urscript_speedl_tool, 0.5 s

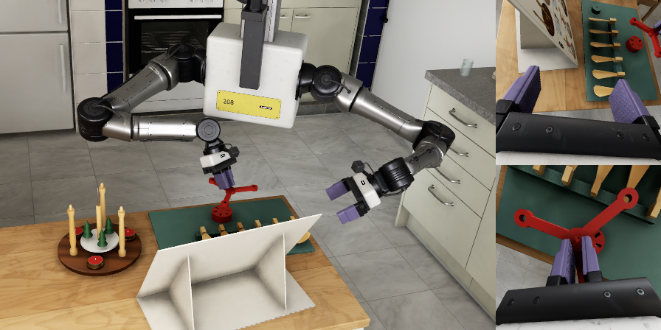R 19 979 1588, 39 85 -34, -66 0 -75, 13. L 317 889 1378, -83 55 -12, -17 -4 98, 94. Base. Camera 1101, 4 50 87, 100 -9 0

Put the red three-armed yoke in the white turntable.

speedl(in_tool([-0.011, 0.204, -0.118, -0.23, -0.01, 0.38]), a=5) # right
rq_move(235) # right
speedl(in_tool([0.000, 0.000, 0.000, 0.00, 0.00, 0.00]), a=5) # left
rq_move(0) # left
set_base([0.000, 0.000, 0.000])
